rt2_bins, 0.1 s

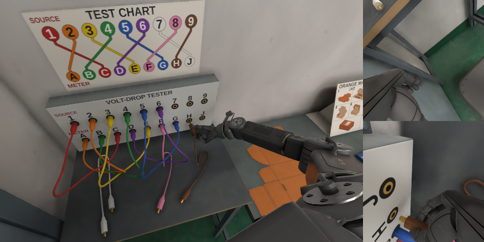R 557 -307 973, 67 74 10, 6 8 -99, 14, tips 13 26 104, 20 52 105, 5 53 105, -9 36 47, -18 35 43. L 123 222 793, -34 7 -94, -94 4 34, 81, tips 13 10 103, 18 -89 104, 3 -90 105, -11 -90 102, -24 -88 86. Base. Head -26 47. Camera 123 -36 1575, 61 -30 -73, -43 -90 0

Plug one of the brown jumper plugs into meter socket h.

0 130 127 128 128 128 128 253 128 128 128 128 128 128 128 128 128 128 128 128 128 128 128 128 128 128 128 128 128 0 128 128 128 128 128 128 128 128 128 128 128 128 128 128 128 128 128 128 128 128
